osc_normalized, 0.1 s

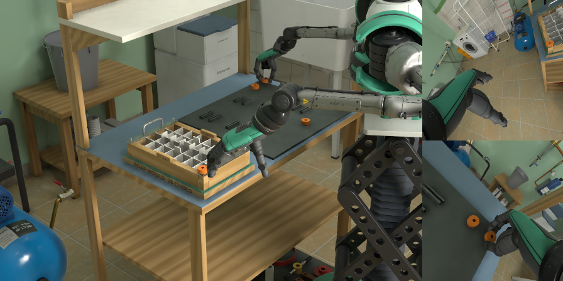R 444 -651 836, 1 0 -100, 95 -31 1, 23, tips 15 26 125, 24 63 125, 6 65 126, -10 40 63, -21 39 56. L 336 449 1069, 0 0 -100, -100 0 0, 96, tips 15 12 123, 21 -106 124, 4 -106 125, -13 -107 122, -28 -104 102. Base. Camera 88 1728 1833, 21 -86 -47, -97 -22 -3

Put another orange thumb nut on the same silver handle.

[-0.001, 0.004, 0.050, 0.000, 0.000, 0.000, 0.83, 0.000, 0.000, 0.000, 0.000, 0.000, 0.000, 0.000, 0.000, 0.000, 0.000, 0.000, 0.000, 0.001, 0.006, -0.005, 0.000, 0.000, 0.000, 0.000, 0.000, 0.000, -1.00, 0.000, 0.000, 0.000, 0.000, 0.000, 0.000, 0.000, 0.000, 0.000, 0.000, 0.000, 0.000, 0.000, 0.000, 0.000, 0.000, 0.000, 0.000]
